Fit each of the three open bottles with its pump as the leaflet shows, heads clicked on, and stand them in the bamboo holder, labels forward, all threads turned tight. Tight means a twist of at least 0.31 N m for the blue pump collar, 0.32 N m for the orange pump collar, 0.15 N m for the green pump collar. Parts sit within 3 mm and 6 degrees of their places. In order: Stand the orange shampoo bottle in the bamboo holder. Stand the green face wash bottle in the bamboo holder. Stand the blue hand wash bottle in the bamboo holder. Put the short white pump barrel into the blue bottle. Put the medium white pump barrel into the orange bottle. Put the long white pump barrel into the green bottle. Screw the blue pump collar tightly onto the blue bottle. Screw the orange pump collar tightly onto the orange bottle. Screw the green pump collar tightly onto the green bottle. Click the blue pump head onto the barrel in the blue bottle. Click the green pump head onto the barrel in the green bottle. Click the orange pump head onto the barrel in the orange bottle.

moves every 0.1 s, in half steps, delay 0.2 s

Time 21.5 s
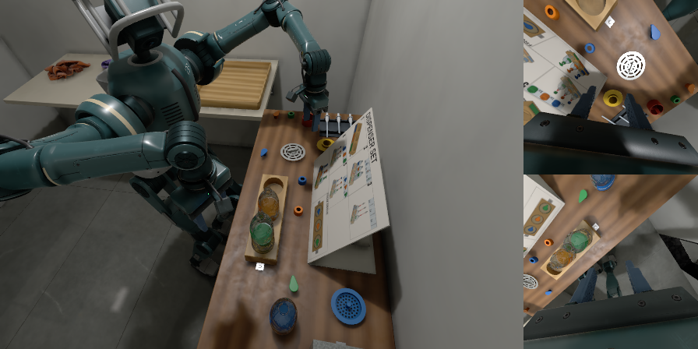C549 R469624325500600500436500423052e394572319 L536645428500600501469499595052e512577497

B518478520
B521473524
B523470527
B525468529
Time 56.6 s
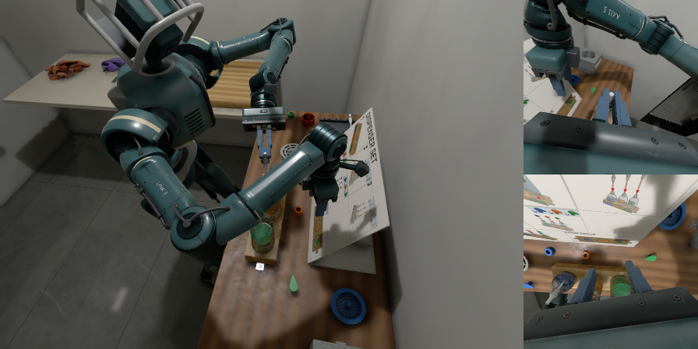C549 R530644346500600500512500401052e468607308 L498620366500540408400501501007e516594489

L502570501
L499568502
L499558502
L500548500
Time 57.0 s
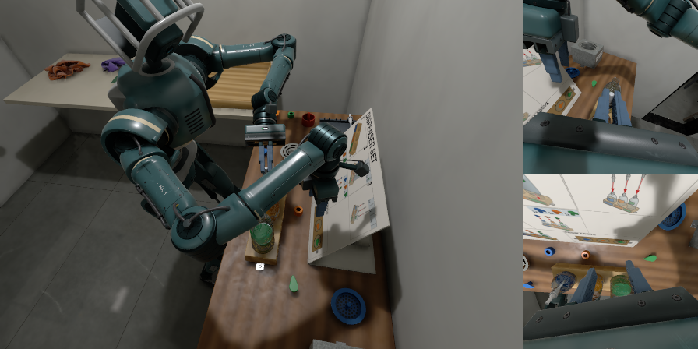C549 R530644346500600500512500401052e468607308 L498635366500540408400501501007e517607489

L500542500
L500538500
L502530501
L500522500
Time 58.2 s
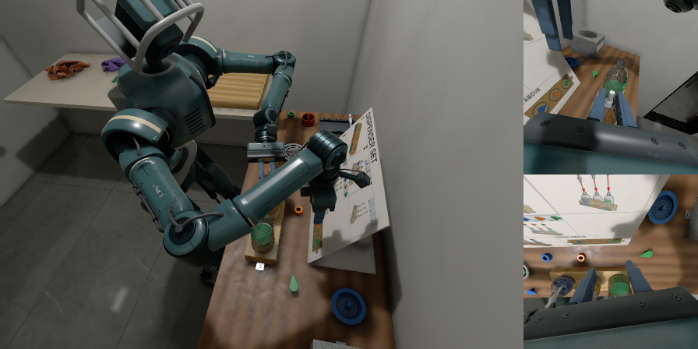C549 R528644339500600500498500400052e465607305 L498650366499540408400500501023e517622489

R492500456500524500500 L499496502
R496502478500512500500 L500478513
L503464526500498500500
L511468539505490504500
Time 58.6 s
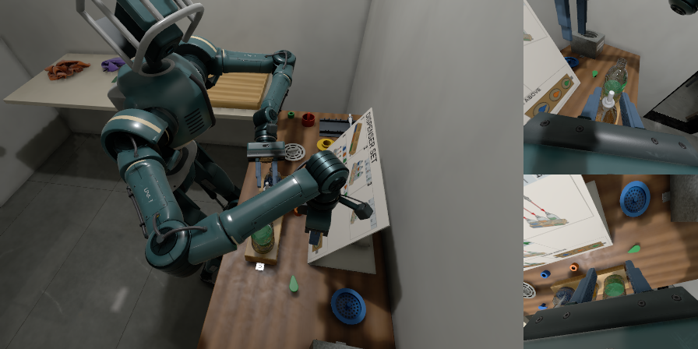C549 R526644326500600500474500403052e458608301 L498649367499540408400500501033e517621489

L525482549512478508500
L546500568519462514500
L565514589525450520500e488476555
Re498496499 L574522600526446525500
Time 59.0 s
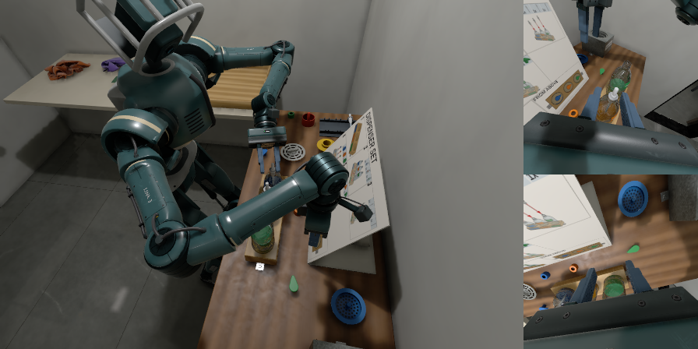C549 R526644326500600500474500403052e458608301 L502643376509546412401496488033e516615496

L577528605523444528500
L577530605520442529500
L573532604518444530500
L573532604513444533500
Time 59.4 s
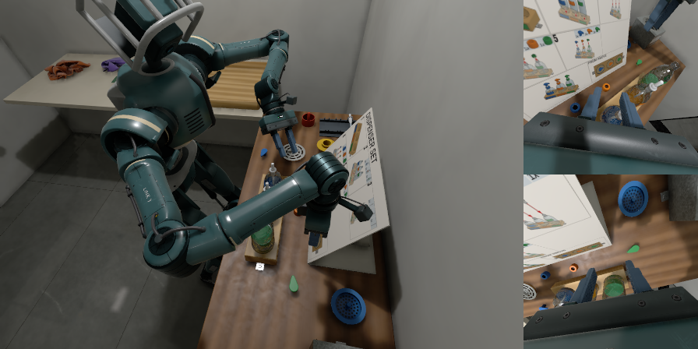C549 R526644326500600500474500403052e458607301 L518648399531564430416484448033e513611509

L571532603510444535500
L570530601506444535500
L568530600502444536500
L569532598497444537500
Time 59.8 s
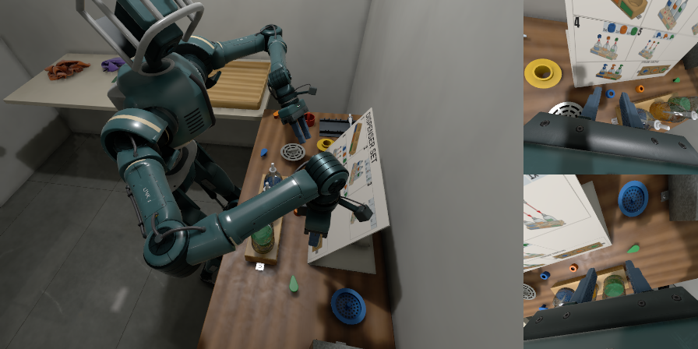C549 R526644326500600500474500403052e458607301 L534655422538579452452473417033e507610521

L567532597495444536500e476502532
L567530596492444533500e476502530
L567530596488444532500e477510527
L568530594482444530500e478512525
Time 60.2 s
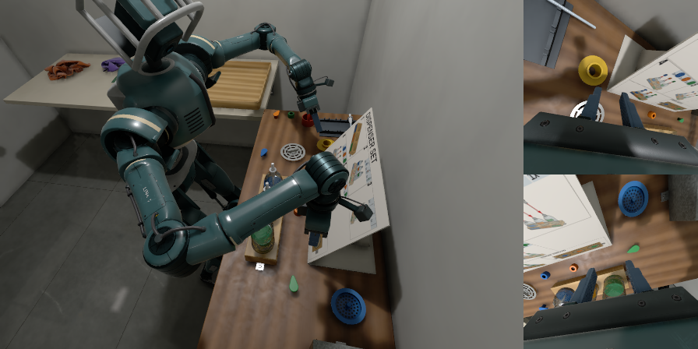C549 R526644326500600500474500403052e458607301 L549662443532588466500464407033e501611530

L568528594479444529500
L568526592477444527500
L569526590476444524500
L571528590473444521500
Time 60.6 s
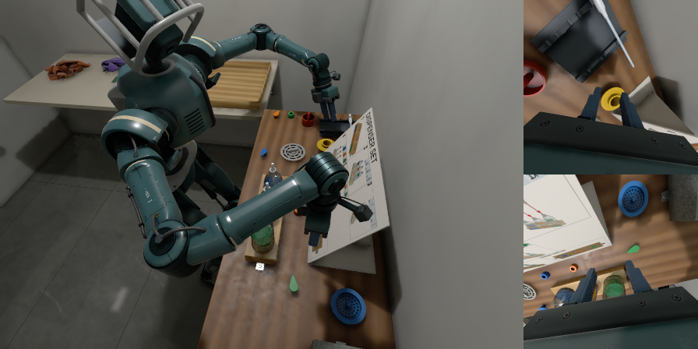C549 R526644326500600500474500403052e458608301 L564669465525590465548457423033e496613535

L569526590470446516500
L565522582471450512500
L558518572474456509500
L541512550482468505500
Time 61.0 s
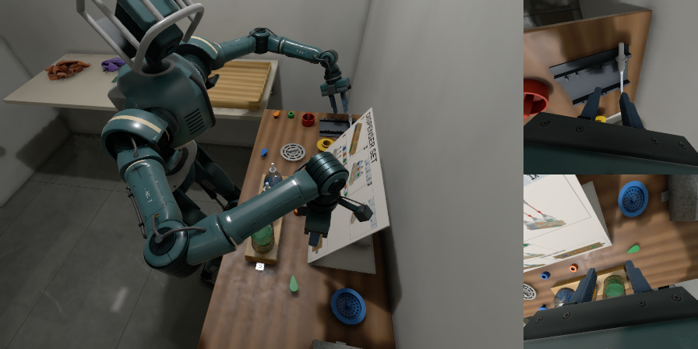C549 R526644326500600500474500403052e458608301 L579674484528586457580454460033e495618536

L523506528489482501500
L509502511496492499500
L503500503
L500500500
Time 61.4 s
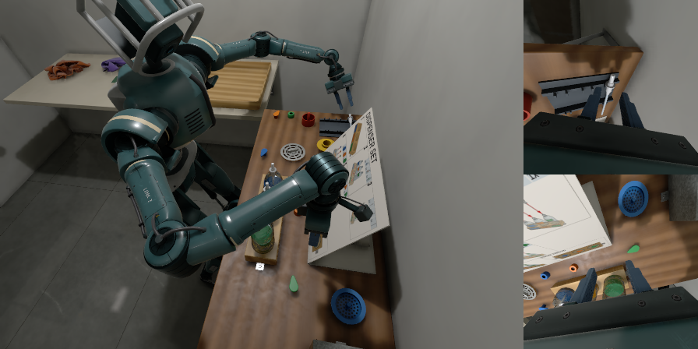C549 R526644326500600500474500403052e458608301 L587677494534581453587454484033e495621535

L500500500500500500500
hold
hold
hold
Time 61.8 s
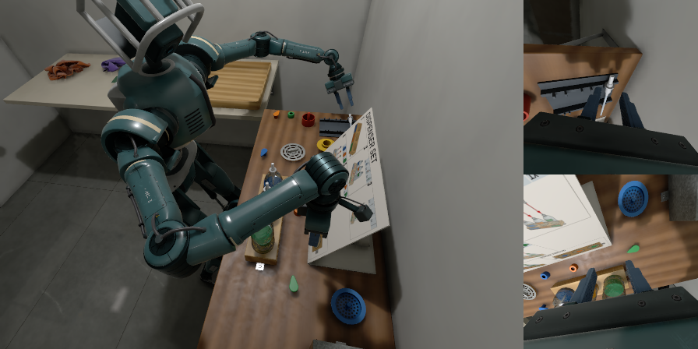C549 R526644326500600500474500403052e458608301 L587677494535581453587454484033e495621535

L506516494
L512532489
R500500500 L516538490
L517536491
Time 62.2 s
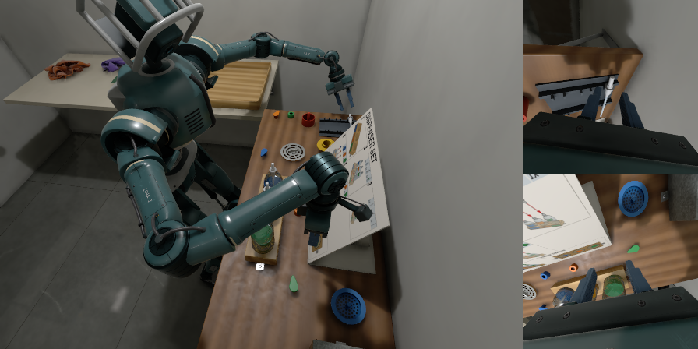C549 R526644326500600500474500403052e458608301 L588679493535581453587454484033e496622534

L517534493
L514528494
L507514496
hold
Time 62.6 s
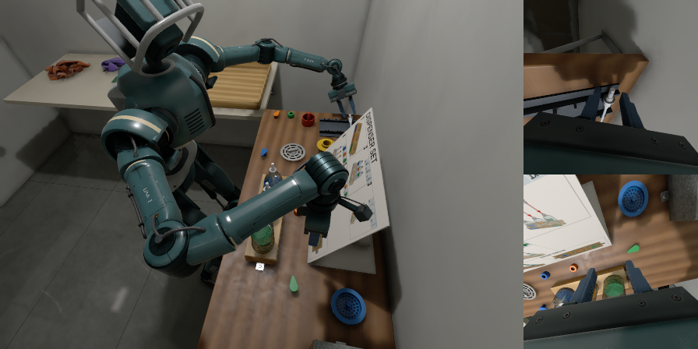C549 R526644326500600500474500403052e458608301 L591687491535581453587454484033e499626529

hold
L499500502500500500474
hold
hold
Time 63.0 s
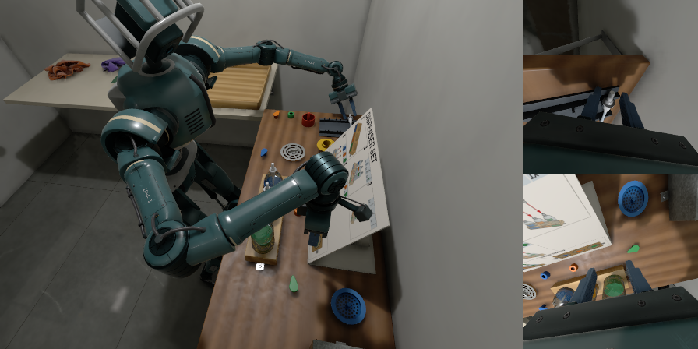C549 R526644326500600500474500403052e458608301 L592688491535581453587454484033e500627527

hold
hold
hold
hold
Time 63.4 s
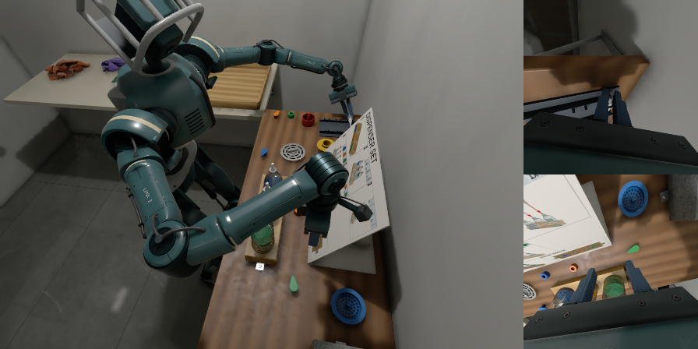C549 R526644326500600500474500403052e458608301 L592688491535581453587454484008e500627527

hold
L500478500
L498454499502502501500
L488436498506508500500e492464519
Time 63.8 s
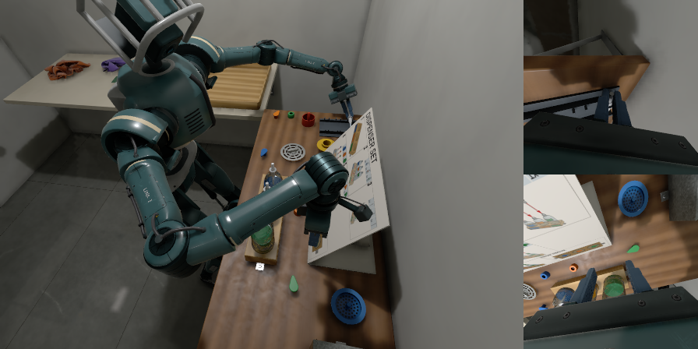C549 R526644326500600500474500403052e458608301 L592688491535581453587454484008e500627527

L475430494511516497500e488456526
L458420481518528495500
L443414466523536492500
L435414451524536490500
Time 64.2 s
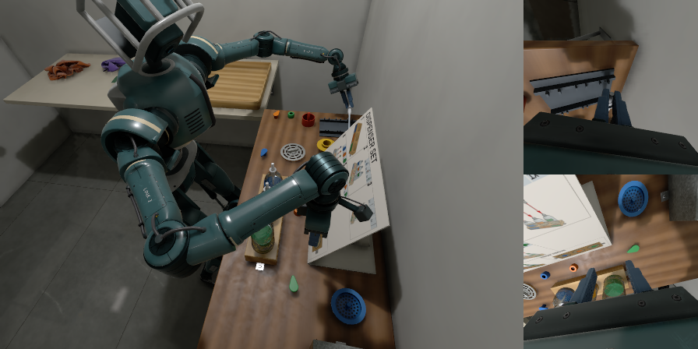C549 R526644326500600500474500403052e458607301 L588673490532584456585454473008e499620531

L434420442524536490500
L434426434522538488497
L434432428523538486507
L435436426521536485500
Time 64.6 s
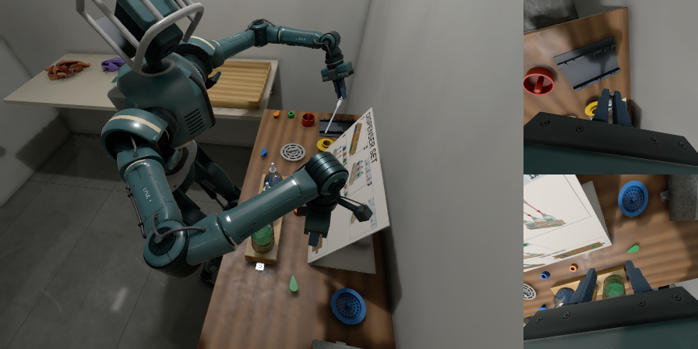C549 R526644326500600500474500403052e458607301 L574655479527589463569455443008e495611537

L436438422519538485500
L436442420518538482500
L437444418516536482500e518464476
L438444414514536481500
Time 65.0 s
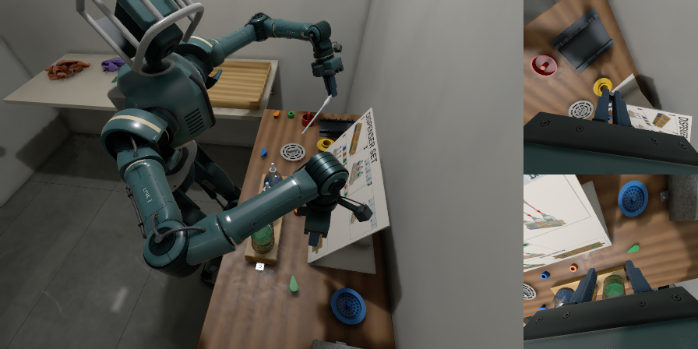C549 R526644326500600500474500403052e458607301 L560640462529591470544459420008e496605535

L439446413513538479500
L439450411511538478500
L439450411509536478500
L440452407508536475500
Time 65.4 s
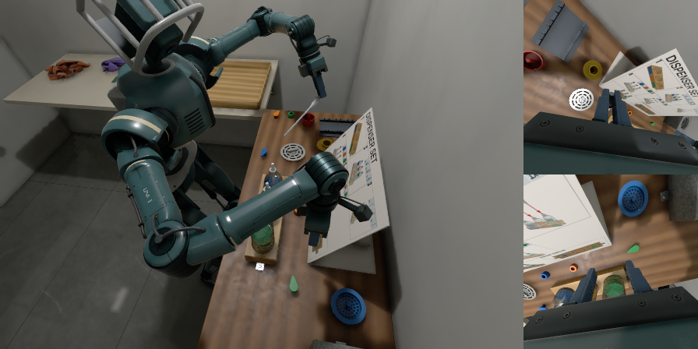C549 R526644326500600500474500403052e458608301 L546628443535589471513464407008e500597529

L441452405506538475500
L439454404505538476500e521458437
L439456404503536476500e516456432
L440456400501536475500e513458429
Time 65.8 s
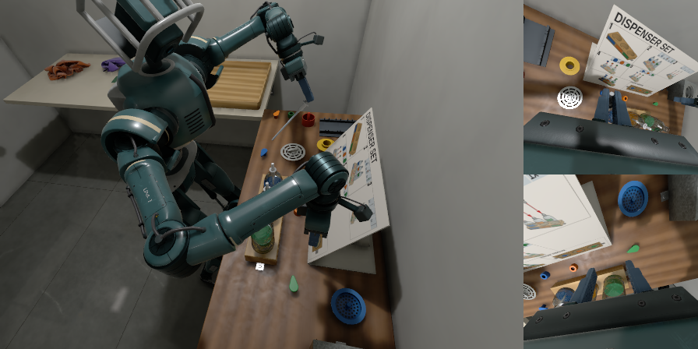C549 R526644326500600500474500403052e458608301 L533617422542584465480471407008e506590517

L441458399499538475500
L441458399497538474500
L441460399493538475500
L441462397493536475500
